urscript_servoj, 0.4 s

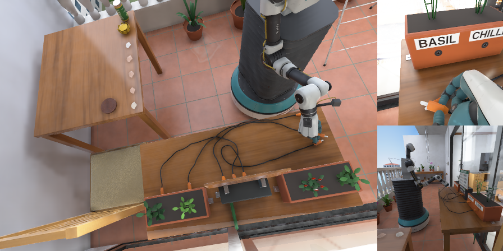R joints 21 0 103 -5 -72 61, 586 -228 37, 37 45 -81, 67 -73 -10, 1, tips 18 35 106, 18 59 108, 6 45 63, -10 43 56, -22 42 51. Torso joints 235. Base. Camera 632 -730 1020, -36 0 -93, 44 88 -17
servoj([0.3670, 0.0064, 1.8064, -0.0820, -1.2583, 1.0585])
rq_move(251)
set_thumb([0.018, 0.035, 0.106])
set_index([0.018, 0.059, 0.108])
set_middle([0.006, 0.045, 0.063])
set_ring([-0.010, 0.043, 0.056])
set_little([-0.022, 0.042, 0.051])
set_torso([0.235])
set_base([0.000, 0.000, 0.0000])

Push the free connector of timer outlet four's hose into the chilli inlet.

servoj([0.3766, 0.0071, 1.7860, -0.2555, -1.3241, 1.3508])
rq_move(255)
set_thumb([0.022, 0.060, 0.088])
set_index([0.025, 0.032, 0.087])
set_ring([-0.011, 0.043, 0.056])
set_little([-0.021, 0.041, 0.051])
set_base([0.000, 0.000, 0.0003])
